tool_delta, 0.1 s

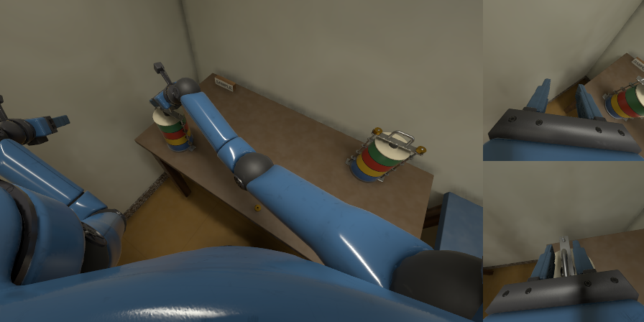R -314 529 575, -69 56 46, 56 0 83, 36. L -608 494 433, -15 60 78, 98 0 19, 50. Base. Camera 1537, 0 87 50, 100 0 0

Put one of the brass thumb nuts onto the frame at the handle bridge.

R512501473500500500500 L500500500 B500500500
